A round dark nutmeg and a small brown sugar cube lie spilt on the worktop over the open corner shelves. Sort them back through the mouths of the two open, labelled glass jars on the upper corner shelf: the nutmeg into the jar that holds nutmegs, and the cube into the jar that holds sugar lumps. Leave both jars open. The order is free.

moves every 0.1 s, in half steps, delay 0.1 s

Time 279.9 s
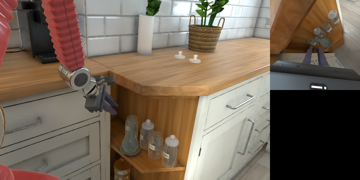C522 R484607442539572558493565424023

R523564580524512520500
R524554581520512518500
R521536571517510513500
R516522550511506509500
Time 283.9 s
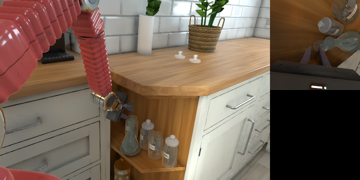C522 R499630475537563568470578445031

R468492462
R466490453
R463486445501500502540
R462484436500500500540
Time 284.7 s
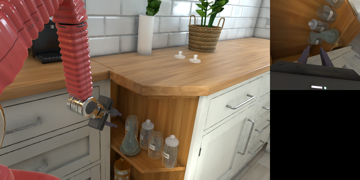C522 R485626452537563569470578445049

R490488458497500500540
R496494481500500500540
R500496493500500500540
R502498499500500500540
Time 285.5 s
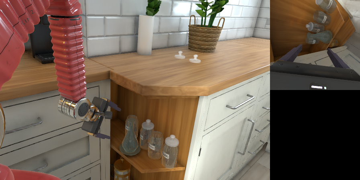C522 R482623442537563568470577444121

hold
hold
hold
hold
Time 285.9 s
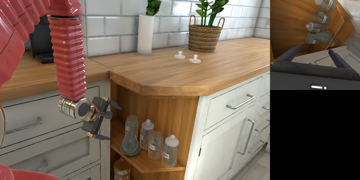C522 R482623442537563568470577444128

hold
hold
hold
hold
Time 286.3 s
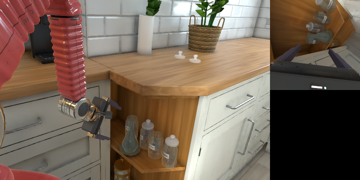C522 R482623442537563568470577444128

done
